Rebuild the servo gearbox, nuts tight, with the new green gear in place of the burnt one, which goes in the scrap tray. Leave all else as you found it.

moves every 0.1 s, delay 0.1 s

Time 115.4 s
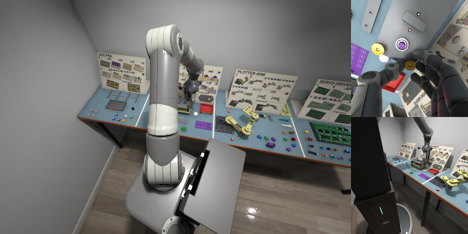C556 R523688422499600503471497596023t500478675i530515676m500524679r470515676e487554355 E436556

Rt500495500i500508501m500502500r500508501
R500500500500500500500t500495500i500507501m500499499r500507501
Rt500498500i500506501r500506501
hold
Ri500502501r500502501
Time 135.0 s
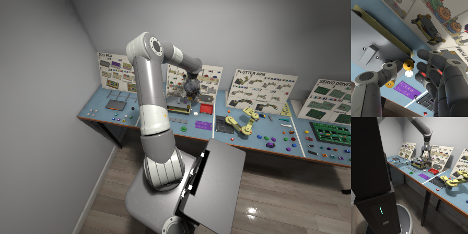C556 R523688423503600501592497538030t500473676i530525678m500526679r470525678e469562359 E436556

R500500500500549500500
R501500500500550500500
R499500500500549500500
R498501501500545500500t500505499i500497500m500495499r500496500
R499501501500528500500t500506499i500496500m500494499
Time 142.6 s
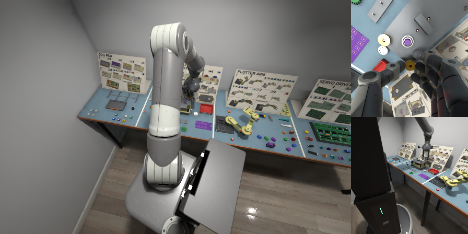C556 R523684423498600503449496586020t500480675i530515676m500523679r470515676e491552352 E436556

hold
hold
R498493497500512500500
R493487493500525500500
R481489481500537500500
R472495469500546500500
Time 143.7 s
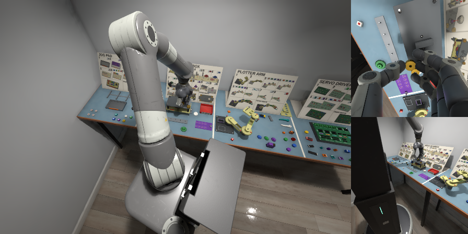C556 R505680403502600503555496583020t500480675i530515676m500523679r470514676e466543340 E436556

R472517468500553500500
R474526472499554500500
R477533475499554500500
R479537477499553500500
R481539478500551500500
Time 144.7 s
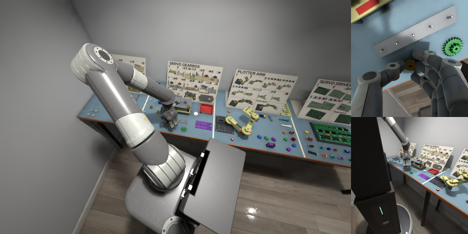C556 R484708378503600497577496437020t500480675i530515676m500523679r470514676e432563341 E436556

R499504500t500499500m500501500
R500500499500500501500t500498500i500502500m500502500r500502500
Rt500497500i500503500m500502499r500504500
R500500500500500500500t500496500i500505500m500503499r500505500
Rt500494500i500507501m500504500r500508501
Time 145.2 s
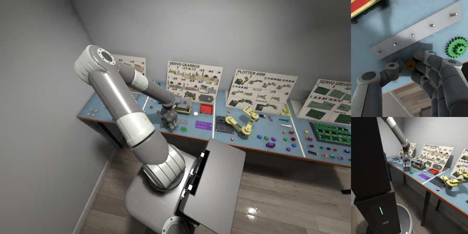C556 R484711378502600498577497436024t500478675i530516676m500525679r470516676e432565343 E436556

Rt500493500i500507501m500501500r500507501
Ri500506501r500506501
Rt500497501i500504501
hold
Rm500499500
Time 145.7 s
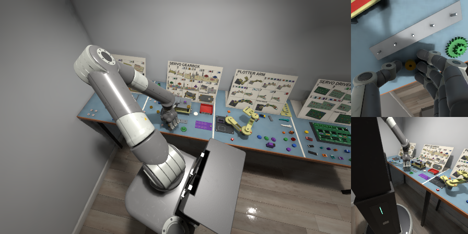C556 R484711378503600498577497436032t500471676i530525678m500527679r470525677e432565343 E436556

Rr500501501
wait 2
R500493501
R501485502500503500500
R507474505500516500500t500501500
R514465509500530500500t500501500
R519459514500541500500
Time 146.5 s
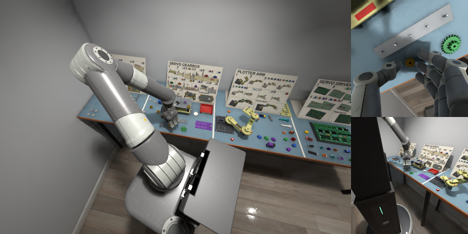C556 R485704379502600498570497428032t500471676i530525678m500526678r470526678e432562339 E436556

R522457517499547500500
R527464520499549500500
R533475524499550500500
R539487528500550500500
R542496531500549500500
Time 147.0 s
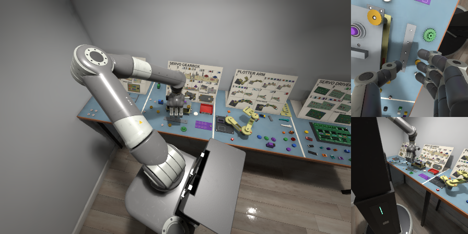C556 R498684389500600497490497401031t500472676i530525678m500526678r470526678e431564341 E436556

R542500530500546500500
R537501526500541500500
R526505518501528500500
R514509510501515500500
R506511504501507500500
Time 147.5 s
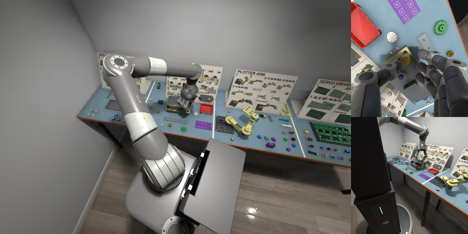C556 R518684403497600497422496437031t500472676i530525678m500526678r470526678e440581358 E436556

R502511500t500505500i500497501m500495500r500495500
R500506500t500506500i500496501m500494500r500494500
Ri500495500m500494500r500494500
Rt500506500i500494500m500499500r500494500
R500500500t500502499i500498499m500498499r500499499
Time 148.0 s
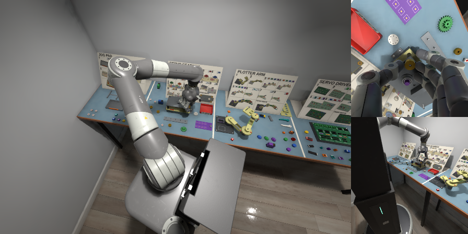C556 R519688404497600498419496442023t500476676i530522679m500523679r470521678e441585360 E436556

Rt500506498i500497499m500495498r500498499
Rt500510496i500496498m500492497r500496498
Rt500512495i500495498m500491497r500495498
Rt500512495i500495498m500490497r500494498
Rt500511496m500489497
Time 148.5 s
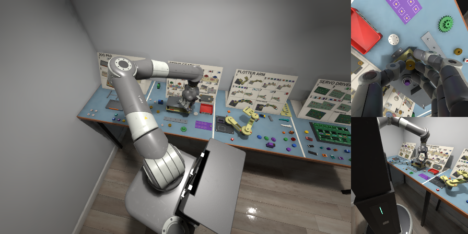C556 R520688404497600498419496442019t500480675i530515676m500522678r470515676e441585360 E436556

hold
hold
R499500500500476500500i500499500
R498500500500452499500
R498499500500445500500
R498499499500444500500
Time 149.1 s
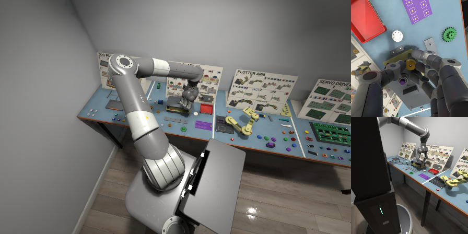C556 R519688405498600497444497417019t500481675i530513676m500523679r470512676e443580359 E436556

R499500499500443500500
R499500499500443500500
R499500499500444500500
R499500498500444499500
R499500498500444499500
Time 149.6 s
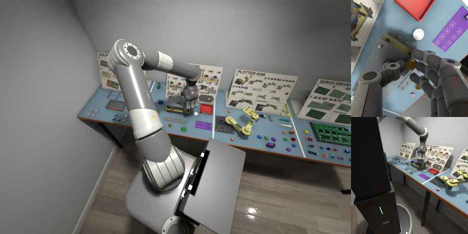C556 R519688405501600497546497411018t500481675i530513676m500523679r470512676e452566356 E436556

R500499498500445500500
R500500498500445500500
R500500499500448500500t500508497m500491497
R500499499500468500500t500503499m500497499
R501500500500490500500t500499500i500501500m500501500r500501500
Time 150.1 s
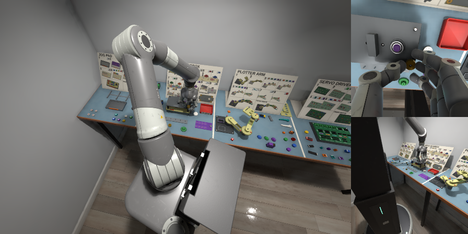C556 R518688404504600500600496496018t500481675i530513676m500523679r470512676e464554351 E436556

Rt500498500i500503500m500502500r500503500
R500500500t500497500i500504500m500503500r500504500
Rt500496500i500505500m500504500r500505500
Rt500494500i500507501m500502499r500508501
Ri500507502m500500499r500508502
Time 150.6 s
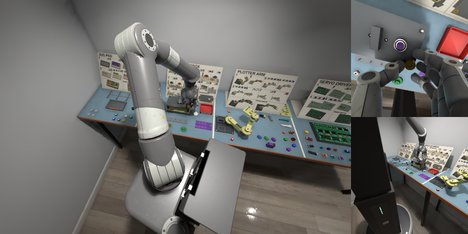C556 R519688404504600500600496505025t500477675i530516676m500526679r470515676e465553351 E436556

Ri500506502r500507502
Ri500504501m500499500
R500500500500504500500i500503501
R501500500500523500500
R502500500500544500500r500501500
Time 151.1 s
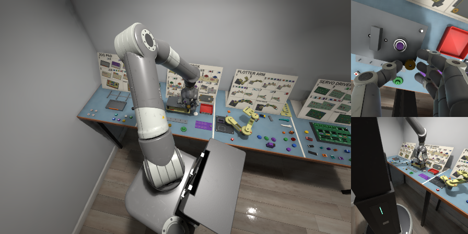C556 R519688404504600500600496503030t500472675i530524678m500526678r470524678e465553351 E436556

R501500500500554500500
R501500500500556500500
R501500500500556500500
R500500500500555500500
R499500500500555500500t500500501
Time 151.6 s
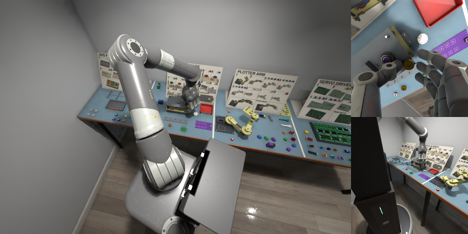C556 R519688404502600497558496419030t500473675i530525678m500526678r470525678e453564355 E436556

R500501500500555500500
R501501500500556500500
R500500500500556500500
R501500500500555500500
R502500501500551500500t500505500i500496500m500496500r500497501
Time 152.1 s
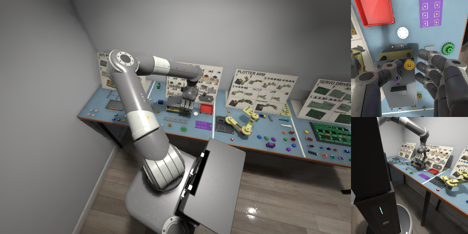C556 R519688404499600497456497410030t500472676i530525678m500526678r470525678e443578359 E436556

R502500501500531500500t500506500i500495500m500495500r500496501
R500501500500510500500t500506500i500495500m500495500r500496500
Rt500506500i500495500m500499500r500494500
R500500500t500502499i500500499m500499499r500499499
Rt500506497i500498499m500497499r500497499
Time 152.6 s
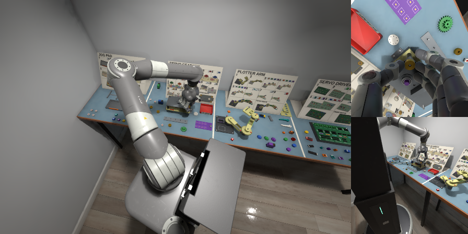C556 R519688405498600498418497442021t500478676i530520678m500522678r470521678e440586360 E436556

Rt500510495i500496498m500493498r500496498
Rt500512495i500495498m500492497r500495498
R500500499500496500500i500495499m500491498r500495499
R499500500500476500500r500497499
R499500500500455500500
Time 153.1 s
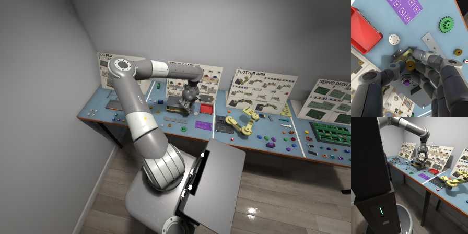C556 R520688404498600498420497440019t500481675i530515676m500523678r470515676e440585360 E436556

R499499499500446500500t500511496m500490497r500499500
R498499499500444500500
R498500499500444500500
R499500499500444500500i500499500m500489497r500499500
R499500498500443500500
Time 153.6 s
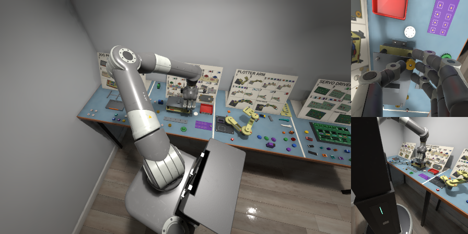C556 R519688405500600497504497400018t500481675i530513676m500523678r470513676e448572357 E436556

R499500498500443500500
R500500498500444500500
R500500498500444500500t500510497
R500500498500444500500
R501500498500449500500t500508498m500491498
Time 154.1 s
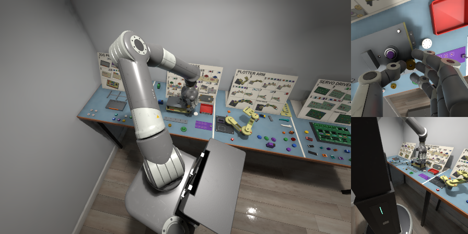C556 R519688404503600498590497457018t500481675i530512676m500523678r470512676e459558353 E436556

R501500499500469500500t500503499m500497499
R501500500500489500500t500499500i500501500m500501500r500501500
Rt500498499i500503500m500502500r500503500
Rt500497499i500504500m500503500r500504500
Rt500496499i500505500m500504500r500505500
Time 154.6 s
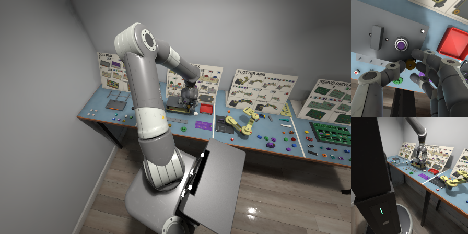C556 R519688404503600500600497507022t500479675i530513676m500524679r470513676e466553351 E436556

Rt500494500i500508501r500508501
Rt500494501i500508502m500499500r500508502
Rt500497501i500507502r500507502
hold
hold
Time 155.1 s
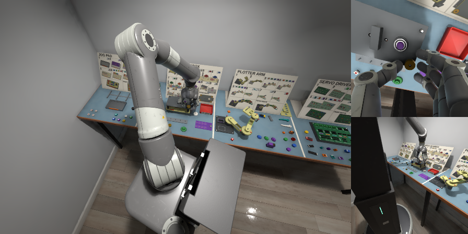C556 R519688404503600500600497506030t500473675i530523678m500526679r470523678e465553351 E436556

R501500500500524500500
R502500500500548500500
R501500500500556499500
R500500500500556499500
R500500500500555500500
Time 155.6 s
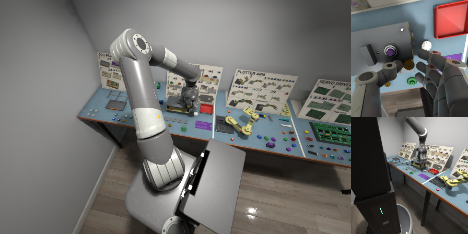C556 R519688404503600498587496450029t500473676i530525678m500525679r470525678e458559353 E436556

R500500500500555500500
R500501500500555500500
R500501500500555500500
R501500500500555500500
R501500500500555500500
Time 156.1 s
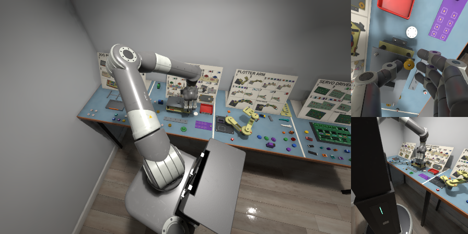C556 R519688404500600496497496400029t500473676i530525678m500525679r470525678e447573358 E436556

R501500500500555500500
R501500501500552500500t500504500i500496500m500494499r500496500
R501501501500532500500i500495500r500495500
Rt500504500i500495500m500494499r500495500
Rt500504500i500495500m500499500r500495500
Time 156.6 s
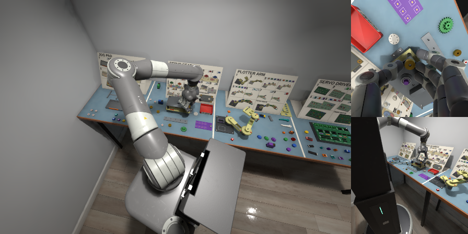C556 R519688404497600498419497442024t500475676i530522678m500523678r470522678e440586360 E436556

Rt500504500i500496500m500500499r500496500
Rt500499500i500499500m500499500r500500499
R500500500500500500500t500503499i500499499m500496499r500500499
Rt500506498i500498499m500494499r500498499
R500500500500496500500t500509497i500497498m500493498r500496499
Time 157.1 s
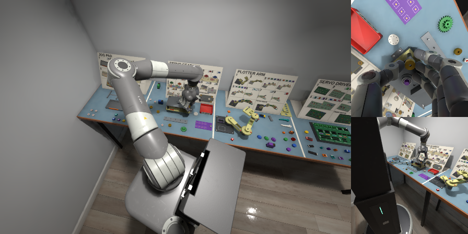C556 R519688405497600498419497442022t500478676i530517678m500523678r470518677e440586360 E436556

R500500500500476500500t500508497
R499500500500455500500t500508497i500497499m500492498
R499500500500446500500
R499500500500445500500r500499500
R499499500500444500500
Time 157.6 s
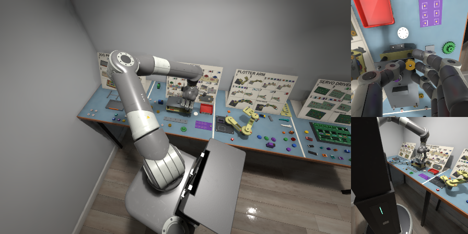C556 R519688405499600497473496404020t500480675i530514676m500522678r470515676e444578359 E436556

R499499499500444500500
R499500499500445500500
R499500499500445500500
R500500499500445500500
R500500498500444500500
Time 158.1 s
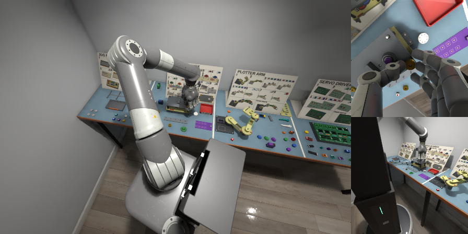C556 R519688405503600497572496431019t500480675i530513676m500523678r470514676e453564355 E436556

R500500498500444500500
R500500499500449500500t500505498m500493498
R500499499500469500500t500502499m500498499
R500500500500490500500t500499500i500501500m500501500r500501500
Rt500498500i500503500m500502500r500503500
